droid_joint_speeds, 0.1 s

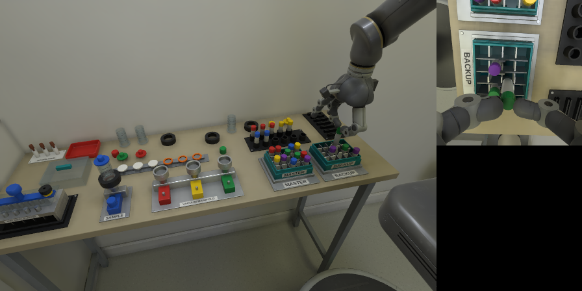R joints -40 8 -28 131 -8 48 -5, 433 81 120, 2 -1 -100, 100 2 1, 10, tips 0 -19 159, 30 101 173, 0 15 161, -30 101 174. Torso joints 721. Base. Camera -103 547 554, 77 -12 -62, -18 -98 -4

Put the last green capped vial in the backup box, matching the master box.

[0.04, 0.11, 0.03, 0.07, 0.14, -0.22, -0.01, 1.00, 0.000, 0.000, 0.000, 0.000, 0.000, 0.000, 0.000, 0.000, 0.000, 0.000, 0.000, 0.000, 0.000, 0.000, 0.000, 0.00]
